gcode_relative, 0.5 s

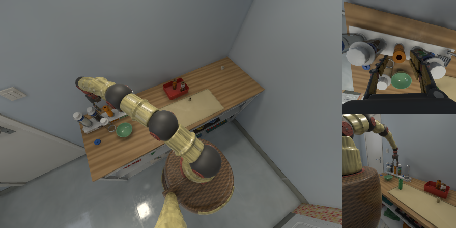R 763 377 179, 1 0 -100, 25 -97 0, 68. Base. Camera 41 167 1054, 41 -23 -88, -48 -88 1

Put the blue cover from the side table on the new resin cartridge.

G91 G1 X-45.5 Y33.3 Z65.3 A-0.2 B-0.1 C3.6 S67.6
